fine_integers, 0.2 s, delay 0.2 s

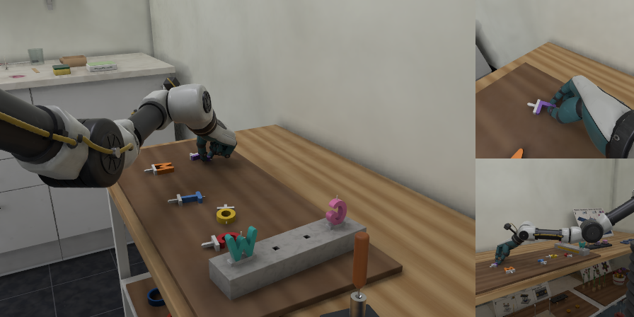R 744 -299 26, 32 33 -89, 73 -69 1, 0, tips 16 38 124, 17 56 125, 6 44 68, -10 40 61, -21 40 55. Base. Camera -251 -514 399, 93 13 -35, 13 -99 -3
74377,-29924,2625,-26490,-11411,-6582,0,1611,3789,12385,1737,5578,12524,613,4382,6832,-962,4010,6052,-2063,3992,5487,0,0,0

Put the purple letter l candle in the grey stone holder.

73296,-30808,5918,-26835,-11743,-5929,2,1611,4289,12185,1737,4978,12324,617,4491,6443,-960,4116,5761,-2106,4138,5151,0,0,4
